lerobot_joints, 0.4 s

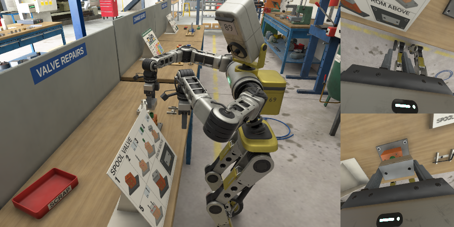R joints 98 19 -94 78 -82 90 -118, 501 -65 173, 0 0 -100, -6 -100 0, 80. L joints 106 63 -87 132 107 -98 70, 312 216 217, 0 0 -100, 0 -100 0, 26. Torso joints 403. Base. Camera 287 1079 742, 9 -87 -48, -100 -9 -1
{"right_j1.pos": 98.3, "right_j2.pos": 19.3, "right_j3.pos": -94.0, "right_j4.pos": 78.2, "right_j5.pos": -82.0, "right_j6.pos": 90.3, "right_j7.pos": -117.8, "right_grip.pos": 73, "left_j1.pos": 105.7, "left_j2.pos": 62.6, "left_j3.pos": -86.6, "left_j4.pos": 131.8, "left_j5.pos": 106.9, "left_j6.pos": -97.9, "left_j7.pos": 70.4, "left_grip.pos": 23, "t1.pos": 403.3, "forward.pos": 0.0, "left.pos": 0.0, "turn_left.pos": 0.0}

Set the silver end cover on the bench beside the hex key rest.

{"right_j1.pos": 95.1, "right_j2.pos": 36.1, "right_j3.pos": -95.7, "right_j4.pos": 88.1, "right_j5.pos": -85.6, "right_j6.pos": 87.5, "right_j7.pos": -124.6, "right_grip.pos": 55, "left_j1.pos": 105.7, "left_j2.pos": 62.7, "left_j3.pos": -86.6, "left_j4.pos": 131.8, "left_j5.pos": 106.9, "left_j6.pos": -97.9, "left_j7.pos": 70.4, "left_grip.pos": 23, "t1.pos": 403.3, "forward.pos": -0.1, "left.pos": 0.1, "turn_left.pos": 0.0}
